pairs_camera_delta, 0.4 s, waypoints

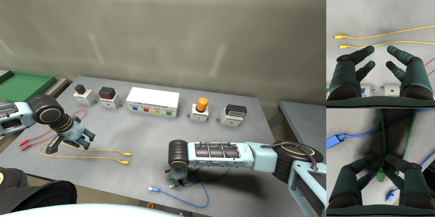R 62 297 560, 6 69 72, 27 68 -68, 17, tips 19 -17 131, 19 16 131, -19 17 132, -19 -16 131. L -333 143 528, 0 64 77, -98 -15 13, 24, tips 19 20 131, 19 -20 131, -19 -20 131, -19 20 131. Base. Head 12 50. Camera 637, 0 -64 -77

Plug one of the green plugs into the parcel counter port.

R: position x=+1 y=+4 z=+2 rotation rx=+5.2 ry=-0.9 rz=+0.7 grip=+1 thumb thumb_x=+0 thumb_y=+0 thumb_z=-1 index index_x=+0 index_y=+0 index_z=+0 middle middle_x=+0 middle_y=+0 middle_z=-1 ring ring_x=+0 ring_y=-1 ring_z=+1 | L: position x=+0 y=+0 z=+0 grip=-1 thumb thumb_x=+0 thumb_y=+0 thumb_z=+0 index index_x=+0 index_y=+0 index_z=+0 middle middle_x=+0 middle_y=+0 middle_z=+0 ring ring_x=+0 ring_y=+0 ring_z=+0 | head pan=-0.1 tilt=+0.0
